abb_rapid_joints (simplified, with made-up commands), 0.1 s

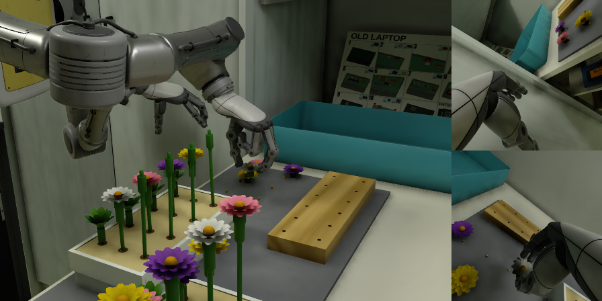R joints 73 39 -69 101 -137 91 -88, 628 -71 91, 1 0 -100, 95 -31 1, 34, tips 14 24 134, 26 74 135, 7 75 135, -11 45 64. L joints -1 7 -45 139 -51 -110 26, 396 207 71, 11 37 -92, -95 -24 -21, 104, tips 9 10 133, 25 -112 135, 6 -113 135, -11 -113 131. Torso joints 715. Base. Camera 769 -1013 459, -19 92 -34, 98 20 -1
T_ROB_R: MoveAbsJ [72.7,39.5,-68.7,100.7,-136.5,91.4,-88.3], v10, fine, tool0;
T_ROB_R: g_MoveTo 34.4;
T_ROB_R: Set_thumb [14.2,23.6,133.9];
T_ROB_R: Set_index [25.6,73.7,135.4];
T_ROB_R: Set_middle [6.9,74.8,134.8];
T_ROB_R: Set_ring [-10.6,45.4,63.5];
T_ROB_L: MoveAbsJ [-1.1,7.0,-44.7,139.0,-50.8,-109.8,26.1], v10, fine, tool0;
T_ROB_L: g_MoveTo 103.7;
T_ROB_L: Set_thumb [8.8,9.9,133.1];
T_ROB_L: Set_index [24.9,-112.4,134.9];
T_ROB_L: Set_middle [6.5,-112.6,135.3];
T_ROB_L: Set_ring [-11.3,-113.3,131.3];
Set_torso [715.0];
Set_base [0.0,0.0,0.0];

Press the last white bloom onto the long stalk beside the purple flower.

T_ROB_R: MoveAbsJ [74.9,42.7,-65.3,103.3,-132.1,94.8,-90.0], v300, fine, tool0;
T_ROB_R: g_MoveTo 19.2;
T_ROB_R: Set_thumb [14.1,30.5,132.9];
T_ROB_R: Set_index [25.4,70.0,134.5];
T_ROB_R: Set_middle [6.9,72.2,134.5];
T_ROB_R: Set_ring [-10.6,45.5,63.5];
T_ROB_L: MoveAbsJ [-1.1,6.9,-44.7,139.1,-50.8,-109.8,26.0], v10, fine, tool0;
Set_base [-0.1,0.0,0.0];
